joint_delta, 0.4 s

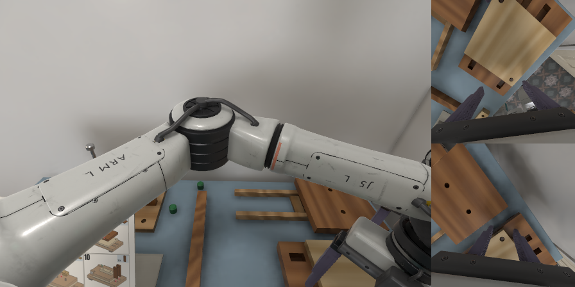R joints 103 25 -123 71 -68 69 57, 566 -198 59, 0 1 -100, -33 -94 -1, 56. L joints 94 -10 -94 79 -79 94 70, 352 -99 113, -11 12 -99, -33 -94 -8, 110. Torso joints 362. Base. Camera 148 41 530, 73 38 -56, 47 -89 0

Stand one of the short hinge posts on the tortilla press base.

R577509503553534552532500 L596617463646578561446460 T502 B500500500
